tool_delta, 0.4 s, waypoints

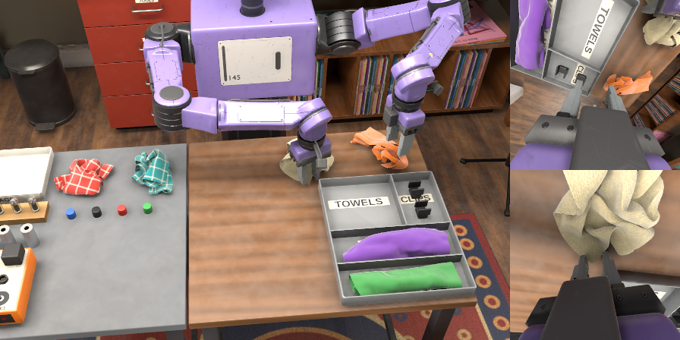R 116 1155 1083, 0 100 0, 92 0 40, 29. L 323 1006 1047, 0 100 1, -33 -1 94, 46. Base. Camera 1177, -2 72 69, 100 2 0

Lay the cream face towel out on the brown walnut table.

R504497509500500500500 L500500500 B500500500
